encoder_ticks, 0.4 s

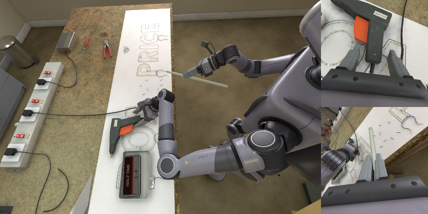R joints 42 -5 -47 108 -160 81 52, 460 113 161, 56 61 -56, 37 -79 -50, 10. L joints 52 50 -62 101 -161 102 98, 512 413 40, 37 64 -67, 86 -51 -1, 66. Torso joints 367. Camera 172 523 779, 36 -29 -89, -70 -72 -5
2522,1994,1519,3274,232,2973,2641,10,2640,2619,1341,3198,220,3207,3164,66,367

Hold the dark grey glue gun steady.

2522,1994,1519,3274,232,2973,2641,0,2653,2625,1304,3190,229,3186,3189,26,367
